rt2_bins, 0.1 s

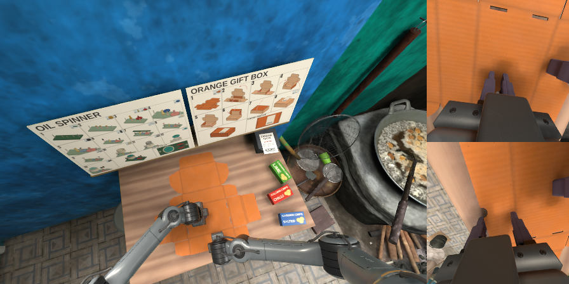R 152 -21 870, 8 0 -100, 100 2 8, 52. L 280 25 867, 0 -20 -98, -100 1 0, 16. Base. Head -12 66. Camera 218 -12 1842, 40 -8 -91, -21 -98 0

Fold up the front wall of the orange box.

0 132 128 136 129 123 126 122 128 128 128 128 128 128 212 128 128 128 128 128
